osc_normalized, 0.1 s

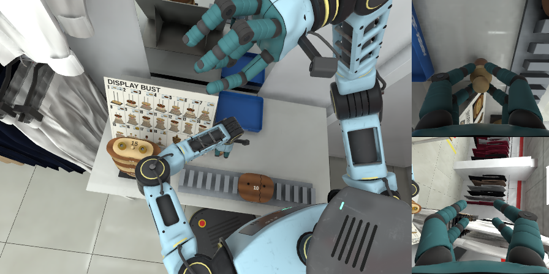R 366 140 766, -12 96 -25, -1 25 97, 44, tips 19 -30 131, 19 30 131, -19 30 131, -19 -30 131. L 418 -20 67, 0 0 -100, -88 47 0, 13, tips 20 14 129, 19 -15 129, -19 -9 128, -19 11 128. Base. Camera 203 226 1006, 28 -20 -94, -35 -93 9

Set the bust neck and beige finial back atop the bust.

[0.000, 0.000, 0.000, 0.000, 0.000, 0.000, 0.19, 0.000, 0.000, 0.000, 0.000, 0.000, 0.000, 0.000, 0.000, 0.000, 0.000, 0.000, 0.000, 0.009, 0.067, 0.116, 0.000, 0.000, 0.000, 1.00, 0.000, 0.000, 0.000, 0.006, 0.000, 0.007, 0.006, -0.003, 0.001, 0.006, 0.003, 0.006, 0.000, 0.000, 0.000]
